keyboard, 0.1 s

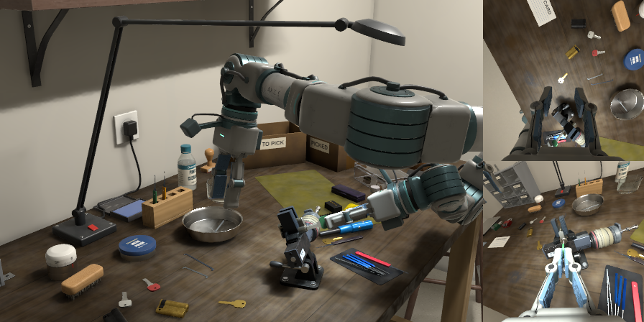R 181 470 976, -85 45 27, 40 25 88, 2. L -34 377 894, -19 98 -11, -50 0 87, 40. Base. Camera 1471, 0 33 94, 100 1 0

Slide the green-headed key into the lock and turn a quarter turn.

R> a1 f1 x2
